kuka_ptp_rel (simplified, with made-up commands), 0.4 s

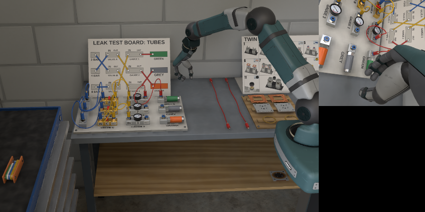R joints 57 43 74 44 -28, 402 -530 999, -37 6 -93, 78 -52 -35, 25, tips 15 27 124, 24 67 126, 6 67 126. Torso joints 661. Base. Camera 632 1034 1797, -6 -85 -52, -100 7 0

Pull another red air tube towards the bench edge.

PTP_REL {A1 3.36, A2 -1.07, A3 -0.50, A4 13.06, A5 7.02}
GRIP(25.5)
